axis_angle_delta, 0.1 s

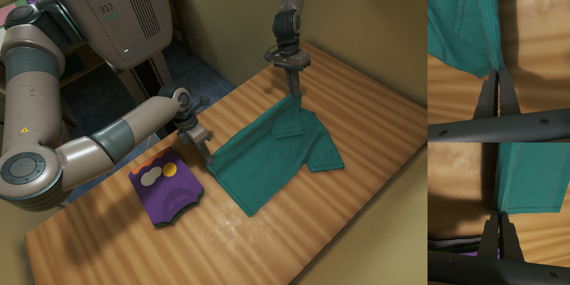R 522 -72 878, 40 -1 -92, 92 -3 40, 4. L 535 363 877, 40 -1 -92, -92 3 -40, 5. Base. Camera 804 -192 1540, -43 23 -87, 64 76 -11

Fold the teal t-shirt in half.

right position: -2.1 0.1 -1.8; rotation: -0.48 -0.88 0.02 0.7; gripper: 0.3
left position: -2.0 0.0 -1.9; rotation: 0.28 -0.94 -0.19 0.4; gripper: 0.3
base: 0.0 0.0 0.0
